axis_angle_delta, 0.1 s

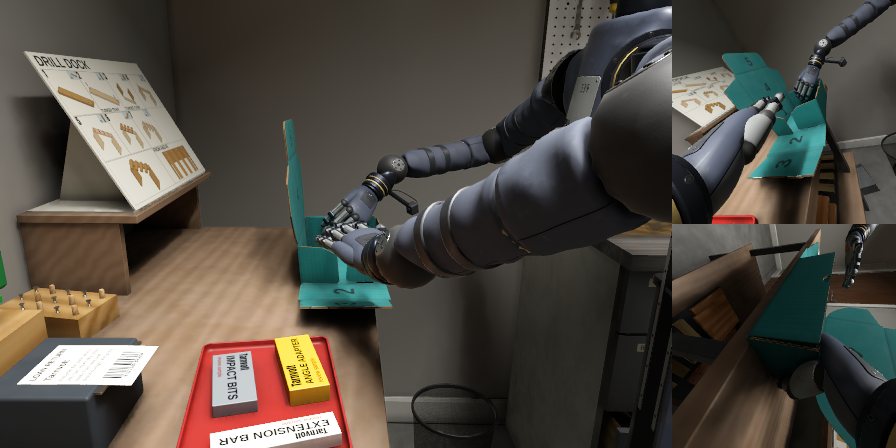R 547 -212 4, 72 8 -69, -11 99 0, 5, tips 12 37 123, 21 57 124, 4 58 124, -13 58 122, -28 59 109. L 424 130 50, 15 -52 -84, -50 70 -52, 29, tips 56 -104 74, 26 -143 97, 4 -153 102, -18 -145 97, -40 -123 85. Base. Camera 333 835 339, 19 -94 -27, -98 -20 0

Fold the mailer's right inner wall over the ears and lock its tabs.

right position: 0.0 0.0 -0.8; rotation: 0.27 -0.94 0.19 1.6; gripper: 0.0; thumb: 0.4 1.3 -0.4; index: 0.0 -0.5 -0.2; middle: 0.0 -0.3 0.0; ring: 0.0 -0.2 -0.1; little: 0.0 0.0 0.0
left position: 0.6 0.3 1.2; rotation: 0.02 -0.58 0.82 4.9; thumb: 0.0 0.0 0.0; index: 0.0 0.0 0.0; middle: 0.0 0.0 0.0; ring: 0.0 0.0 0.0; little: 0.0 0.0 0.0
base: 0.0 0.0 0.0
